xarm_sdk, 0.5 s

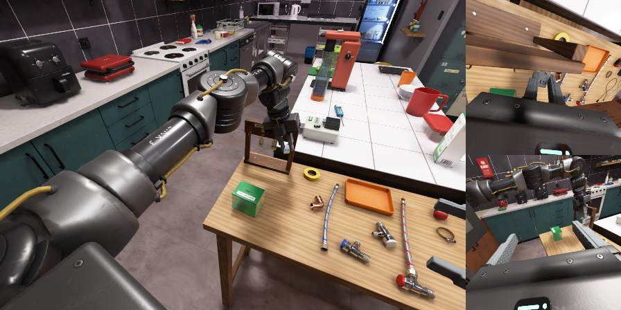R 447 -119 319, 9 99 -7, 99 -8 7, 110. L 728 223 166, 13 -31 -94, 17 -93 33, 19. Camera 122 48 613, 65 43 -63, 56 -83 0
right.set_servo_cartesian([447.0, -119.5, 318.5, 134.3, -84.3, 130.8])
right.set_gripper_position(850)
left.set_servo_cartesian([727.7, 223.3, 166.2, 160.6, -3.9, 11.8])
left.set_gripper_position(144)

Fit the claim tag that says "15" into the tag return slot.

right.set_servo_cartesian([446.3, -119.6, 318.8, 134.3, -84.3, 130.8])
left.set_servo_cartesian([729.4, 224.4, 175.2, 159.8, -1.7, 11.3])
left.set_gripper_position(0)
